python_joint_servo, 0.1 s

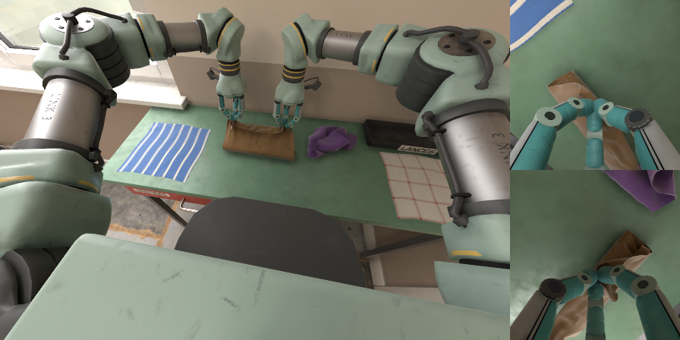R joints 102 5 -106 64 -102 101 24, 572 -8 845, -5 0 -100, -100 -1 5, 0, tips 0 -5 148, 9 6 147, -5 4 147. L joints 103 27 -105 76 -107 103 16, 574 170 846, -6 0 -100, 100 1 -6, 0, tips 0 5 147, 6 -5 146, -4 -3 145. Torso joints 220. Base. Head 10 56. Camera 97 13 1243, 55 10 -83, 17 -99 0
right.servo_j([1.777, 0.096, -1.844, 1.122, -1.778, 1.763, 0.416])
right.gripper.move(0.000)
right.move_thumb(0.000, -0.005, 0.148)
right.move_index(0.009, 0.006, 0.147)
right.move_middle(-0.005, 0.004, 0.147)
left.servo_j([1.791, 0.464, -1.841, 1.334, -1.861, 1.799, 0.275])
left.gripper.move(0.000)
left.move_thumb(0.000, 0.005, 0.147)
left.move_index(0.006, -0.005, 0.146)
left.move_middle(-0.004, -0.003, 0.145)
torso.move(0.220)
base.move(0.000, 0.000, 0.000)
head.move(0.173, 0.976)

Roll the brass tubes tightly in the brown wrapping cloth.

right.servo_j([1.739, 0.063, -1.862, 1.031, -1.773, 1.764, 0.357])
right.gripper.move(0.047)
right.move_thumb(0.000, 0.028, 0.122)
right.move_index(-0.028, -0.016, 0.112)
right.move_middle(0.031, -0.018, 0.110)
left.servo_j([1.751, 0.440, -1.848, 1.273, -1.860, 1.780, 0.247])
left.gripper.move(0.045)
left.move_thumb(0.000, -0.027, 0.123)
left.move_index(-0.029, 0.016, 0.113)
left.move_middle(0.028, 0.016, 0.113)
